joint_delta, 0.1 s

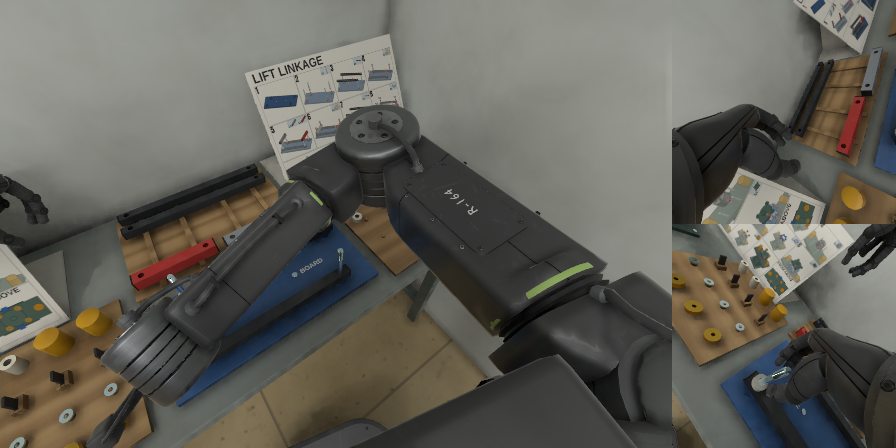R joints 89 -1 -101 119 46 -80 93, 328 154 94, 0 0 -100, 82 57 0, 26, tips 13 18 105, 20 56 105, 5 57 105, -8 36 48, -19 34 44. L joints 129 70 -123 112 88 -54 24, 516 290 223, 0 0 -100, -95 32 0, 27, tips 12 -19 105, 20 -59 105, 6 -59 106, -8 -34 55, -17 -32 50. Torso joints 653. Base. Head -20 50. Camera 126 -24 539, 60 -22 -77, -34 -94 0

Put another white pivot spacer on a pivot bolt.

R638559512550616535542507t500498500i500506500m500505500r500498505l500499503 L499500499501498501502499t500500500m500501500r500500499l500500500 T501
